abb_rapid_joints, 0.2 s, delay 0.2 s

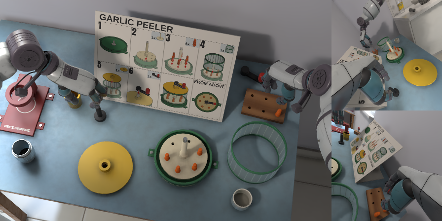R joints 64 65 -64 79 101 -47 -41, 715 -478 139, -1 2 -100, 75 66 1, 26, tips 22 35 153, 30 81 155, 6 81 154. L joints 60 43 -60 104 82 -64 -38, 594 66 156, 1 -1 -100, -7 100 -1, 32, tips 22 -32 153, 30 -84 154, 6 -85 154. Torso joints 544. Camera 33 -260 1387, 42 7 -91, 16 -99 0
T_ROB_R: MoveAbsJ [63.7,64.7,-63.8,78.9,101.5,-47.3,-41.1], vmax, fine, tool0;
T_ROB_R: g_MoveTo 25.6;
T_ROB_R: Set_thumb [21.7,34.8,153.0];
T_ROB_R: Set_index [29.7,81.0,154.7];
T_ROB_R: Set_middle [5.8,80.6,154.2];
T_ROB_L: MoveAbsJ [59.7,42.8,-60.4,104.4,82.1,-64.0,-37.9], vmax, fine, tool0;
T_ROB_L: g_MoveTo 32.1;
T_ROB_L: Set_thumb [21.5,-31.8,152.7];
T_ROB_L: Set_index [29.9,-84.0,154.4];
T_ROB_L: Set_middle [5.9,-84.7,154.1];
Set_torso [543.9];

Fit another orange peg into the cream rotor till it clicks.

T_ROB_R: MoveAbsJ [63.2,58.8,-63.8,66.4,102.9,-46.2,-47.4], vmax, fine, tool0;
T_ROB_R: g_MoveTo 25.9;
T_ROB_R: Set_thumb [21.7,34.2,153.2];
T_ROB_R: Set_index [29.5,80.2,154.2];
T_ROB_L: MoveAbsJ [59.7,42.9,-60.4,104.5,82.1,-64.0,-37.8], vmax, fine, tool0;
T_ROB_L: g_MoveTo 32.0;
T_ROB_L: Set_thumb [21.0,-31.2,152.7];
T_ROB_L: Set_index [30.0,-84.3,154.0];
